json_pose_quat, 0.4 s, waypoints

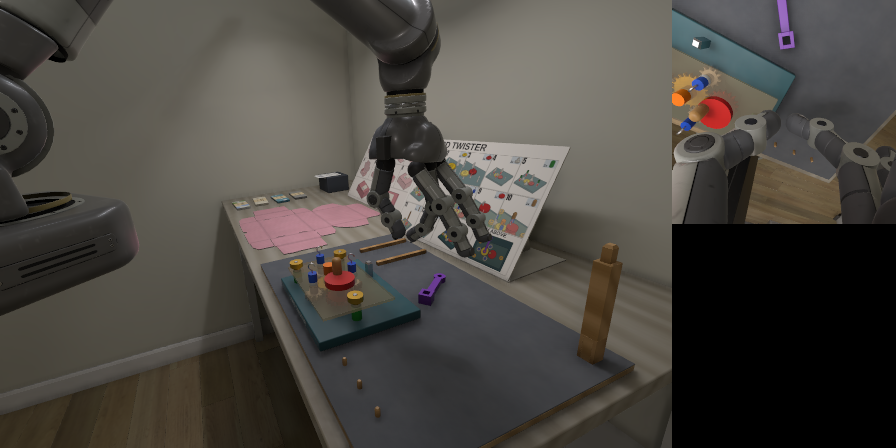R 434 -354 183, 0 0 -100, -18 -98 0, 4, tips 0 -15 174, 30 111 168, 0 12 176, -30 110 168. Base. Camera -63 -547 374, 79 52 -32, 53 -85 -8
{"arm": {"position": [0.434, -0.354, 0.183], "rotation": [0.002, -0.996, 0.093, 0.000], "gripper": 0.004, "thumb": [0.000, -0.015, 0.174], "index": [0.030, 0.111, 0.168], "middle": [0.000, 0.012, 0.176], "ring": [-0.030, 0.110, 0.168]}, "base": [0.000, 0.000, 0.000]}

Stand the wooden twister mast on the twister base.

{"arm": {"position": [0.446, -0.504, 0.207], "rotation": [-0.001, -0.978, 0.208, -0.003], "gripper": 0.036, "thumb": [0.000, -0.031, 0.176], "index": [0.030, 0.125, 0.157], "middle": [0.000, 0.029, 0.178], "ring": [-0.030, 0.125, 0.157]}}
